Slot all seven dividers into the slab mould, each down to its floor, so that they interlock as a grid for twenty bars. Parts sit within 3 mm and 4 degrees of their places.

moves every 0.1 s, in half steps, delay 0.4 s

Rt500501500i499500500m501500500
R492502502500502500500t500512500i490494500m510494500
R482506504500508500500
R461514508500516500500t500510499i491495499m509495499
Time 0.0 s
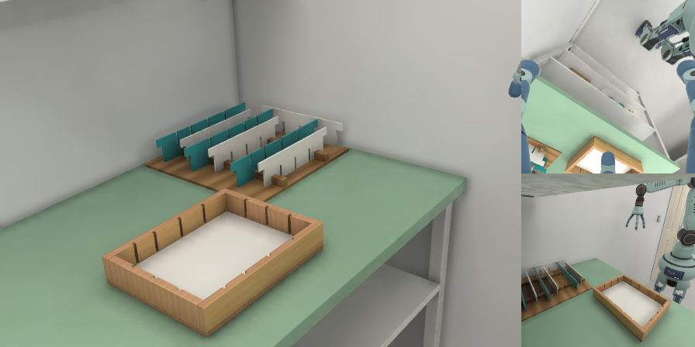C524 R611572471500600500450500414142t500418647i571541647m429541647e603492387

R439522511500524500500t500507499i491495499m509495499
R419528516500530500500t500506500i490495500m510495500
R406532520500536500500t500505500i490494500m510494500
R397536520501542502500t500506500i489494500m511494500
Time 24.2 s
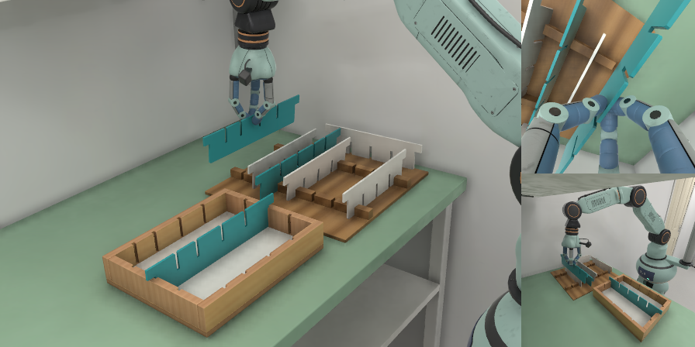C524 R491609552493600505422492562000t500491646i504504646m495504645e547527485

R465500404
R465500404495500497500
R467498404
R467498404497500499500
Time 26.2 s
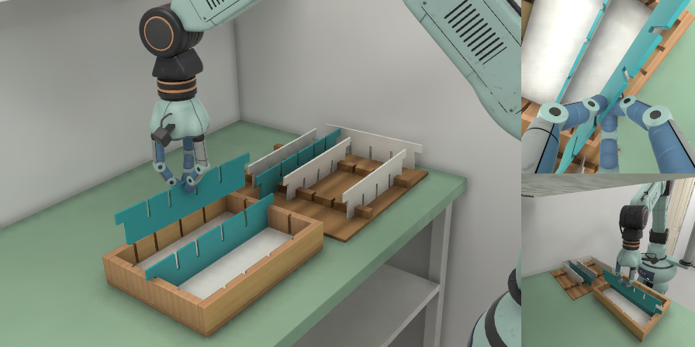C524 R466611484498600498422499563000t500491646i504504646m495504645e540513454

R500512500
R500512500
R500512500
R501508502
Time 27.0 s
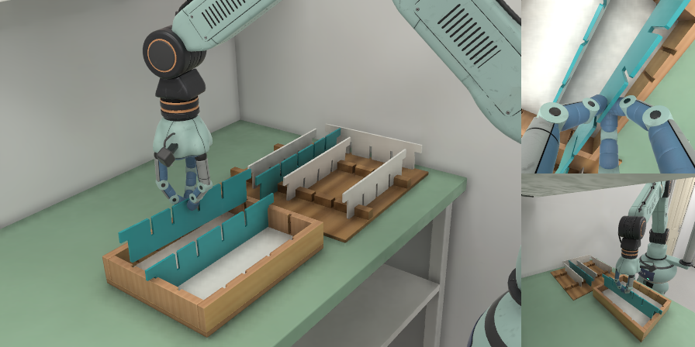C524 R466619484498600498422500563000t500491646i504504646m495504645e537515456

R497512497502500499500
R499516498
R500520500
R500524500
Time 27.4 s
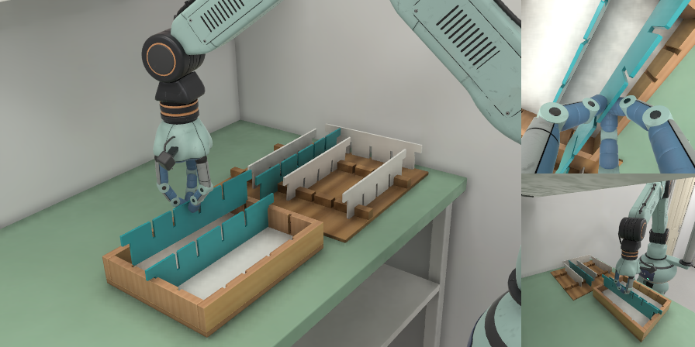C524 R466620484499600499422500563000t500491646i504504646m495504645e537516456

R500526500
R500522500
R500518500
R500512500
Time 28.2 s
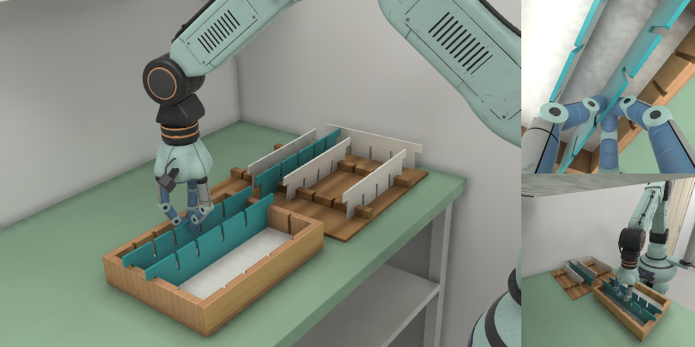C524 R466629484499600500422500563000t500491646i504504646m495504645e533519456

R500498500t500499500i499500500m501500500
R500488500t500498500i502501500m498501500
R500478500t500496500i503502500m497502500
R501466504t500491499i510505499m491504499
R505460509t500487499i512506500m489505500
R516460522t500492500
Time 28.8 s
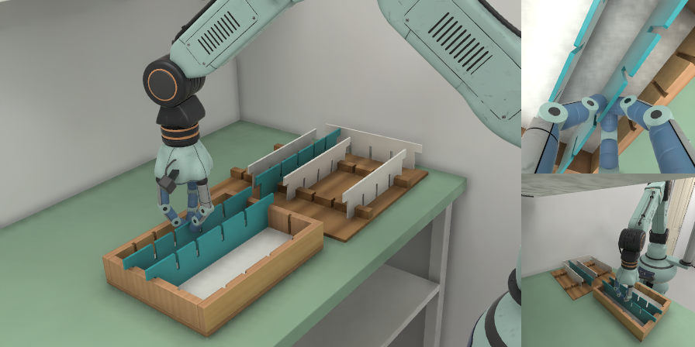C524 R466629484499600500422500563002t500489647i506505647m494505646e533519457

R528466541502500499500i506502501m494503501
R544480564
R554490583503500501500m498501501
R562496594i501500500
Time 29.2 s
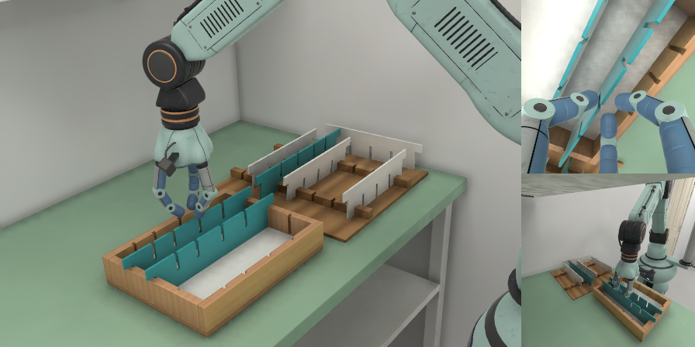C524 R467621485499600500422499562023t500478646i515510646m485509645e536516456

R565498597503498501500
R567498596503498501500
R565498597503500501500
R565498599503500503500
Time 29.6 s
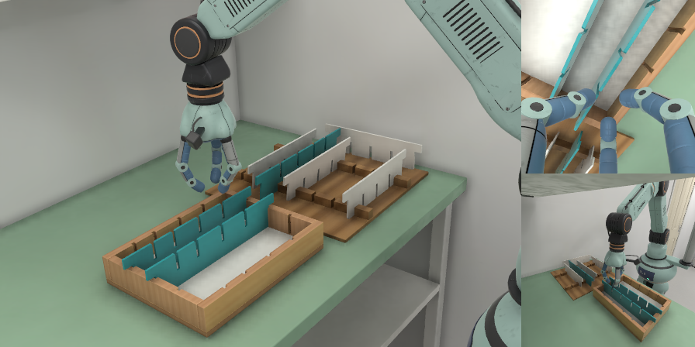C524 R477617500498600501422498562029t500477647i519511647m481511646e542513460

R565500597
R565500597503500501500
R564500595
R559506586503500501500
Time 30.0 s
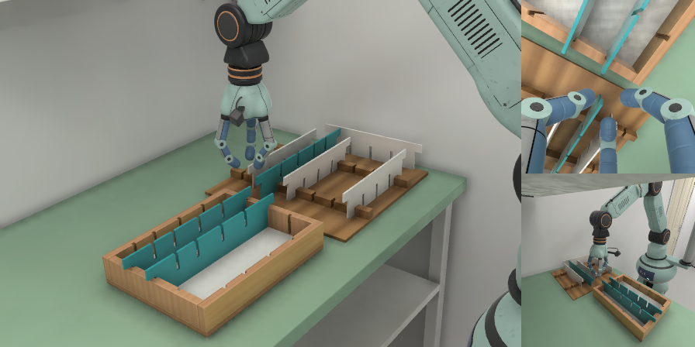C524 R492617522497600502421496562030t500477647i520511647m481512647e548513467

R552512578
R540520560504500501500
R529522545
R519518527
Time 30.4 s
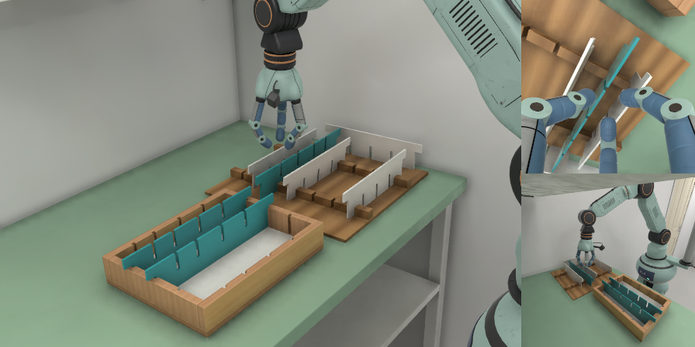C524 R506617543495600503421494562030t500477647i520511647m480512647e554515476

R509512516
R504508507
hold
hold
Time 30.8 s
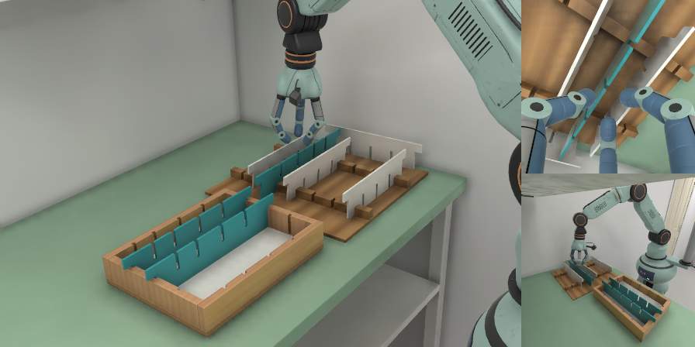C524 R515621555494600504421493561030t500477647i520511647m480512647e556520484

hold
hold
R501516502t500505500i496498500m504497500
R501532502501500502500
R501536502t500505500i496498500m505497500
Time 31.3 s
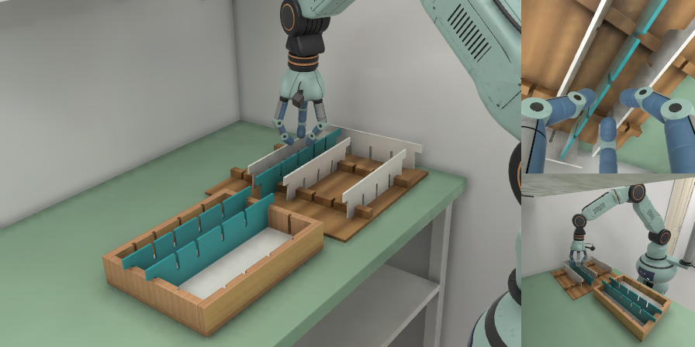C524 R516622556494600505421493561030t500477647i520511647m480512647e556521486

R500528500t500505500i496497500m505497500
R502518499t500505500i496497500m505497500
R500510500t500505500i496497500m505497500
R500506500t500505500i495498500m505497500
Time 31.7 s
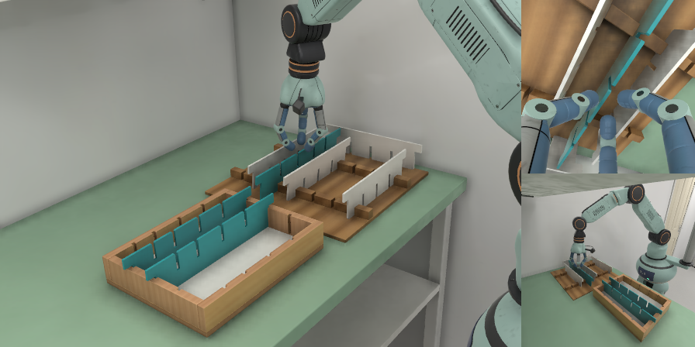C524 R516626557494600505421492561022t500481647i517510647m483509647e556522487

Rt500505500i495498500m505497500
Rt500501500i495497500
Rt500499499i495497499m500499499
Rt500499499i495496499
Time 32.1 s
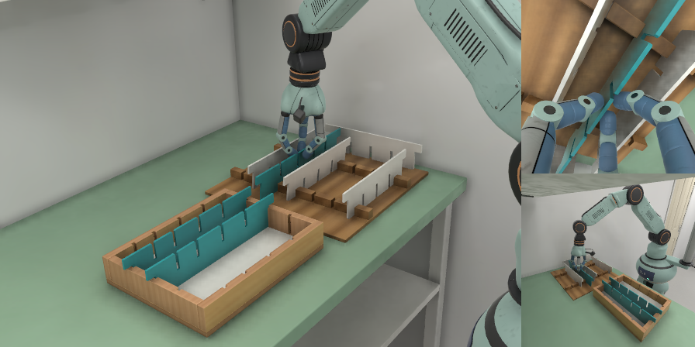C524 R516630557494600505421492561011t500487647i512507647m489506647e555524488

Rt500508497i493495496m509494495
Rt500519490i481488485m522487485
R500498500t500528482i471482472m532482472
R500492500t500529480i469481469m533481469
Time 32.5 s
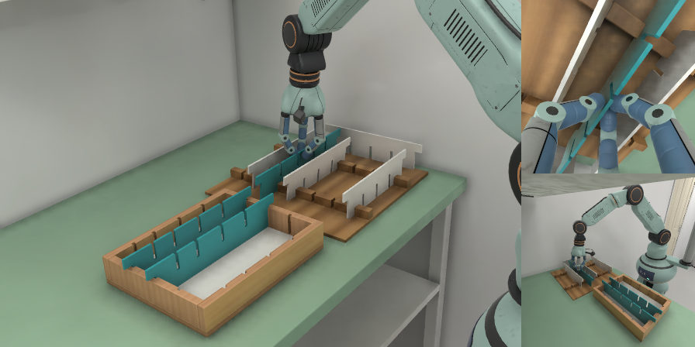C524 R516630557494600505421492561005t500487647i507505647m492505647e555524488

R500482500
R500466500
R500450500
R499442496500496500500
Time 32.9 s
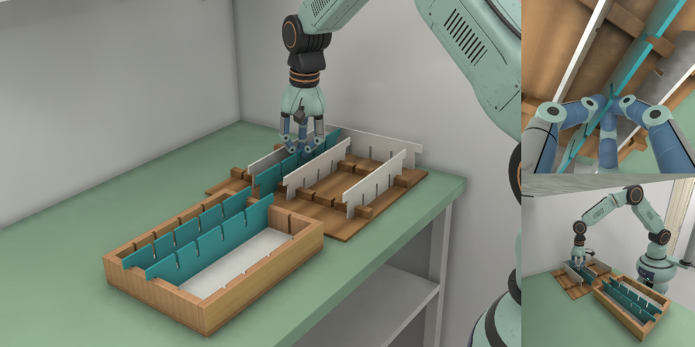C524 R516630557494600505421492561000t500490646i505503646m495503645e555524488

R497440490500490500500
R494448481499480498500
R490458470499470498500
R487472458499460498500
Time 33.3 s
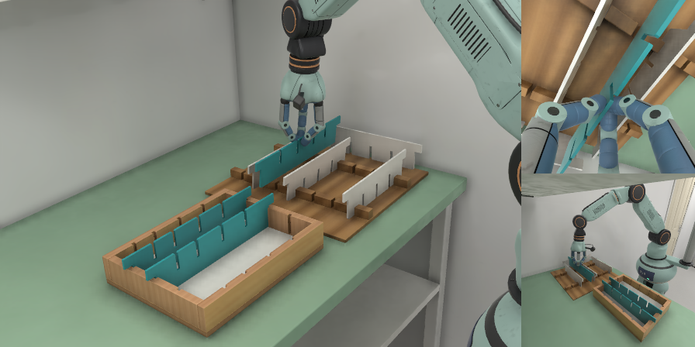C524 R516621557494600505421492561000t500490646i505503646m495504645e556521486

R485482452499452498500
R483488449499450498500m531481470
R483492449499448498500
R483496449499448498500
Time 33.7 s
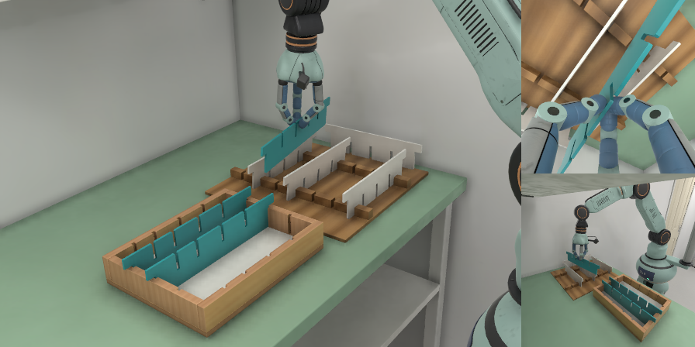C524 R514611551493600504411492546000t500490646i505503646m495504645e558516480

R483498449499448498500
R483500447500448500500
R483500449500448500500
R483500447499448498500
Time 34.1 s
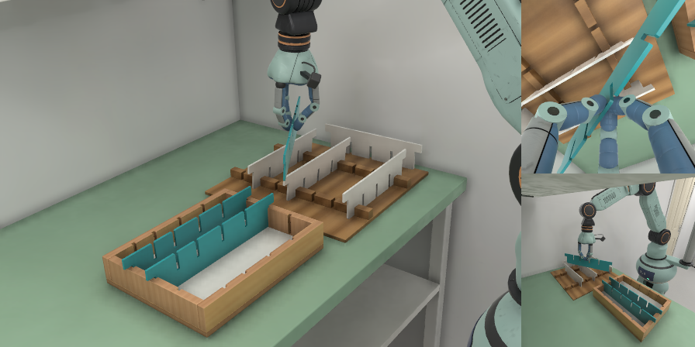C524 R511609540494600502401494509000t500490646i505503646m495503645e558511474

R483498449499448498500
R485498448500448500500
R485500446502448499500
R483500447502448499500
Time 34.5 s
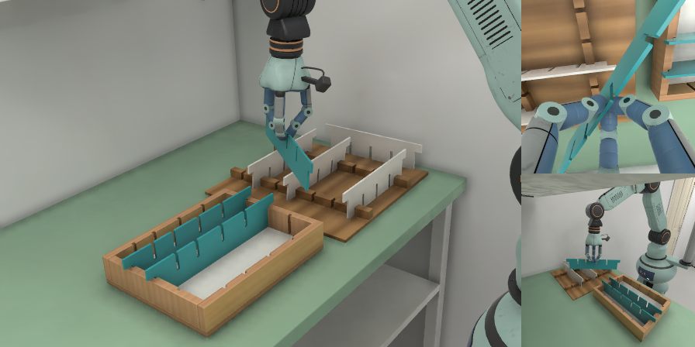C524 R507609528494600500405495469000t500490646i505503646m495503645e558508469

R483500449499448498500
R483498449500448500500
R483500447500448500500
R483500447502448499500
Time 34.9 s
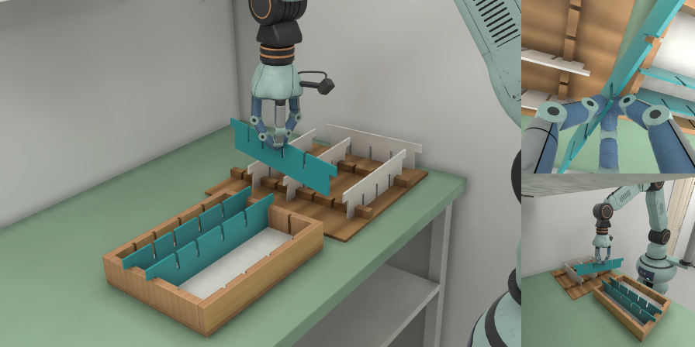C524 R503609517495600499425496434000t500490646i505503646m495503645e558505463

R483500449502448499500
R483498449500450500500
R485500448500450500500
R485500448501448502500
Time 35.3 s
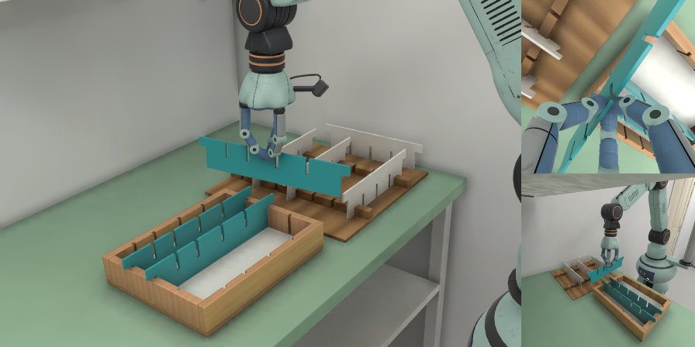C524 R499609505497600498457497410000t500490646i505503646m495503645e558503458

R485498446501448502500
R483498449500448500500
R483500449500448500500
R483500447501448502500
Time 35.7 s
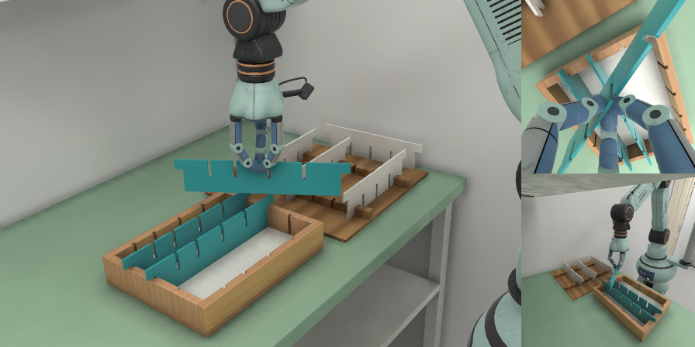C524 R496609494498600498495498400000t500490646i505503646m495503645e558502454

R483500449501450502500
R483502449501450502500
R485504452501452502500
R488506458500458500500
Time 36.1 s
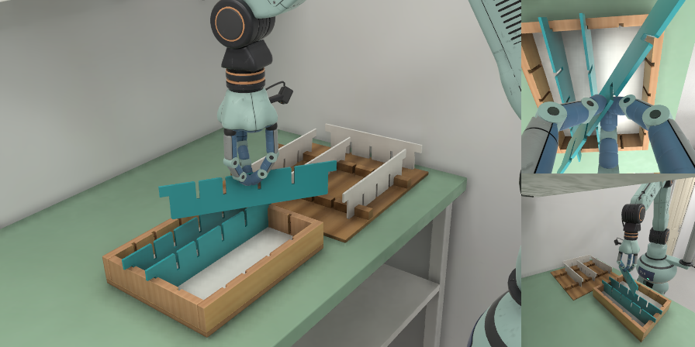C524 R492609482498600498534499406000t500490646i505503646m495503645e558500450

R491508465498466501500
R493506477499476503500
R496504487501486502500
R498500492500494500500
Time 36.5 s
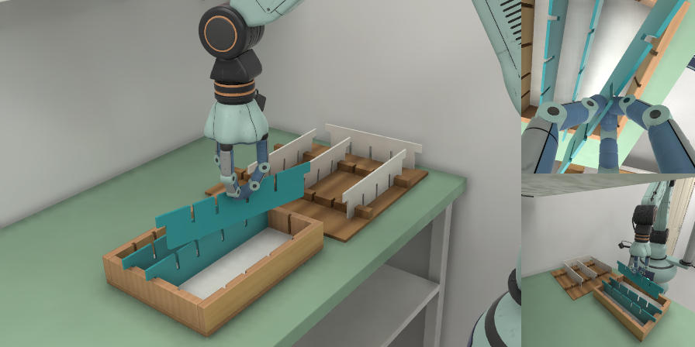C524 R488609471498600498566500425000t500490646i505503646m495504645e558500447

R499500498
hold
hold
R501510502
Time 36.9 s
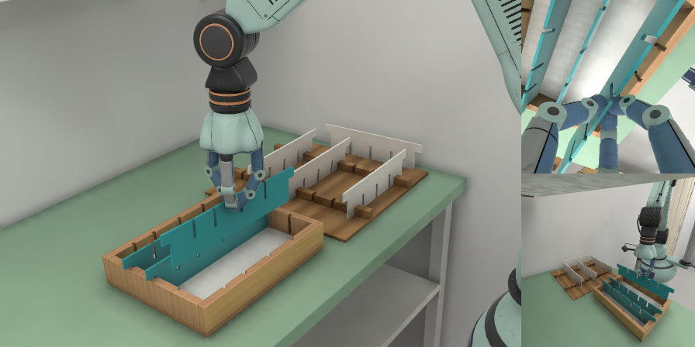C524 R487611467498600498578501437000t500490646i505503646m495504645e557500445

R503522503501502502500
R503526503
R503524503
R503520501
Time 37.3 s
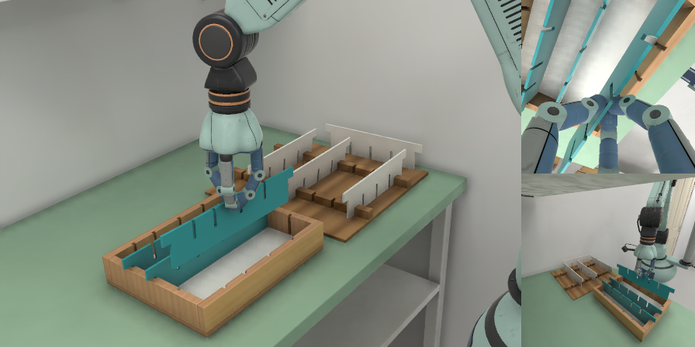C524 R487611467498600498578500437000t500490646i505503646m495504645e556500445

R501514502
R500510500502500499500
R500510500
R503508501
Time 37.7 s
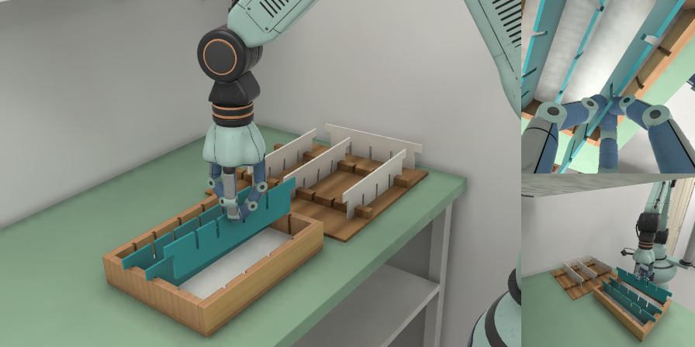C524 R487616467497600498577501436000t500490646i505503646m495504645e554501446

R503506503
R501506502502500499500
R499506498503500497500
R499508496503500497500
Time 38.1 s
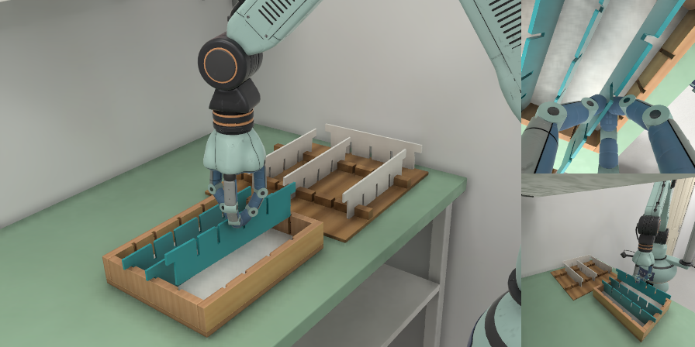C524 R487619468497600499577501436000t500490646i505503646m495504645e553502447

R497510497504500499500
R499516498
R500520500
R500524500
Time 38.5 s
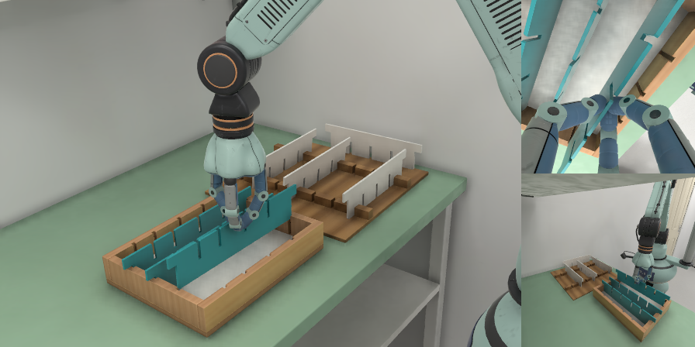C524 R488620468499600500577501436000t500490646i505503646m495504645e552503447

R500526500
R500522500
R500518500
R500512500
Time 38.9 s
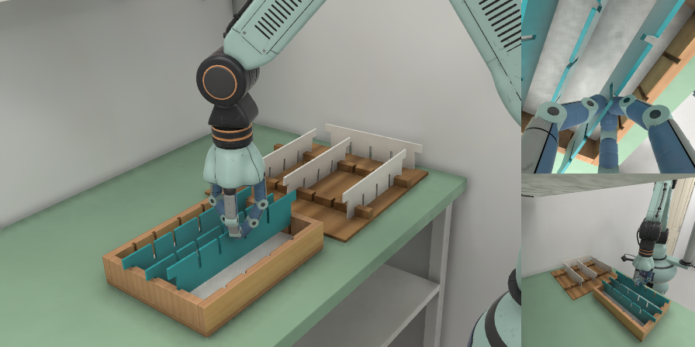C524 R487624467499600501577502437000t500490646i505503646m495504645e550504447

R500506500
R500502500
hold
hold
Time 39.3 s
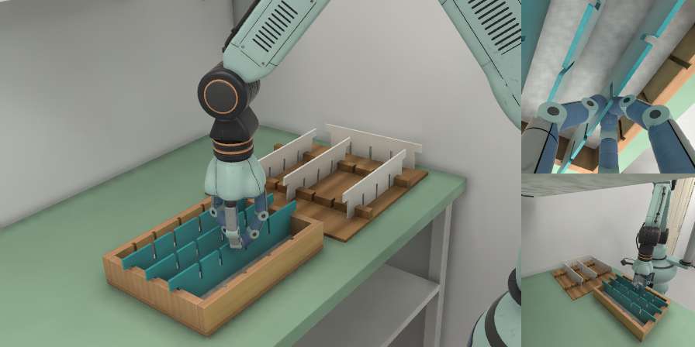C524 R487629467499600501577502437000t500490646i505503646m495504645e547506448

Rt500515492i483490487m518489487
Rt500500501i499500500m501500500
Rt500498500i502501500m498501500
R500502500t500496500i503502500m497502500
Rt500490499i510505500m490505500
Rt500487499i511506500m488506500
Rt500492500i510505501m490505501
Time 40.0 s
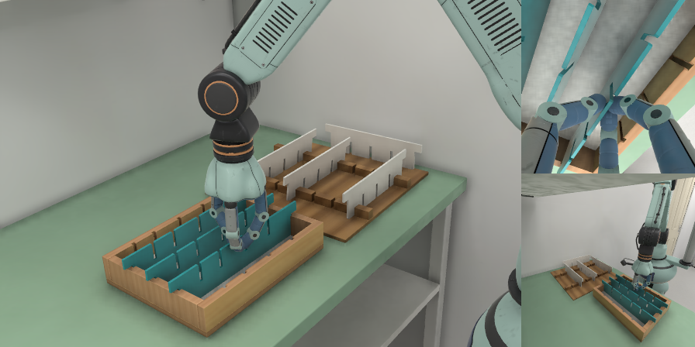C524 R487629467499600501577502436002t500488647i506504646m494504646e547506448

Rt500498500i506503500
hold
Rm498501500
R500494500i501500500
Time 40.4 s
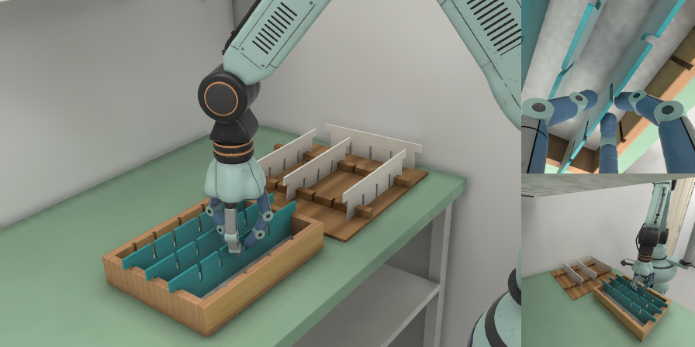C524 R487629467499600501577502436023t500477646i515509646m485509646e547506448

R500486500m499500500
R500474500
R501464502500502500500
R502460506499506498500
R504462511499514498500
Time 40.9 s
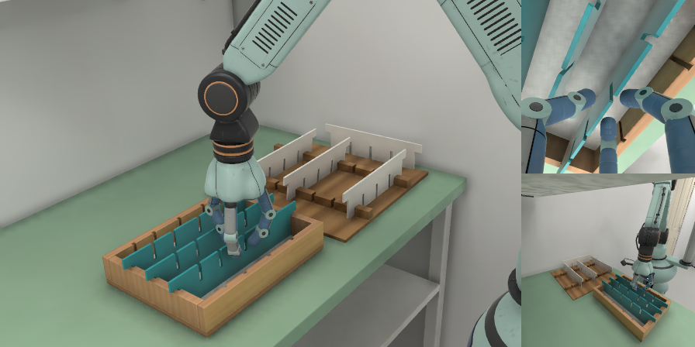C524 R487629467499600501577502436029t500477646i519511646m481512646e547506448

R509472520499524498500
R512482530497534499500
R516490537497544499500
R517498541499548498500
